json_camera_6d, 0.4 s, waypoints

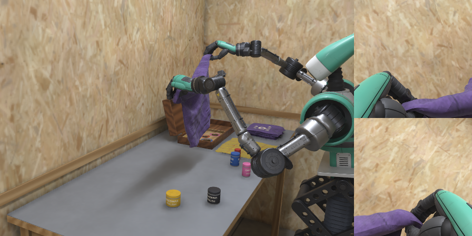R 146 -278 1720, -73 58 36, -63 -78 -3, 0, tips 18 46 121, 20 63 127, 4 60 127, -12 53 122, -28 54 109. L -10 -91 1457, -40 56 72, 71 69 -14, 0, tips 15 -39 125, 22 -49 125, 6 -48 126, -12 -47 122, -28 -49 109. Base. Camera 690, 2 -96 -26
{"right": {"position": [0.146, -0.278, 1.720], "rotation": [-0.260, 0.251, -0.932, -0.629, -0.777, -0.034], "gripper": 0.000, "thumb": [0.018, 0.046, 0.121], "index": [0.020, 0.063, 0.127], "middle": [0.004, 0.060, 0.127], "ring": [-0.012, 0.053, 0.122], "little": [-0.028, 0.054, 0.109]}, "left": {"position": [-0.010, -0.091, 1.457], "rotation": [0.580, -0.457, 0.674, 0.709, 0.691, -0.142], "gripper": 0.000, "thumb": [0.015, -0.039, 0.125], "index": [0.022, -0.049, 0.125], "middle": [0.006, -0.048, 0.126], "ring": [-0.012, -0.047, 0.122], "little": [-0.028, -0.049, 0.109]}, "base": [0.000, 0.000, 0.000]}

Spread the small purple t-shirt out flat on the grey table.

{"right": {"position": [0.152, -0.265, 1.738], "rotation": [-0.289, 0.247, -0.925, -0.649, -0.761, 0.000], "gripper": 0.000, "thumb": [0.019, 0.069, 0.109], "index": [0.020, 0.041, 0.118], "middle": [0.005, 0.048, 0.121], "ring": [-0.012, 0.053, 0.122], "little": [-0.028, 0.054, 0.109]}, "left": {"position": [-0.016, -0.143, 1.432], "rotation": [0.606, -0.289, 0.741, 0.605, 0.772, -0.193], "gripper": 0.000, "thumb": [0.020, -0.074, 0.107], "index": [0.018, -0.030, 0.116], "middle": [0.005, -0.037, 0.120], "ring": [-0.012, -0.048, 0.122], "little": [-0.028, -0.049, 0.109]}, "base": [0.000, 0.000, 0.000]}
